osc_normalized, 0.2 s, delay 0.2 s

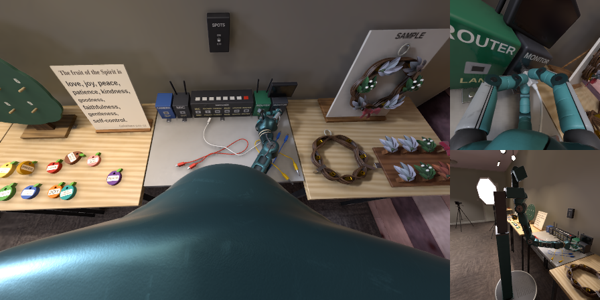R 621 -247 51, 85 -52 -13, -51 -86 9, 4, tips 0 -2 146, 13 7 152, -12 7 152. Base. Head 1 64. Camera 93 1 687, 43 1 -90, 2 -100 0

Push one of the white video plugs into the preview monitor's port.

[0.001, 0.010, 0.013, 0.000, 0.000, 0.000, 0.81, 0.000, -0.055, 0.018, 0.023, 0.009, 0.005, -0.031, 0.013, 0.002, 0.000, 0.000, 0.000, 0.000, 0.000]
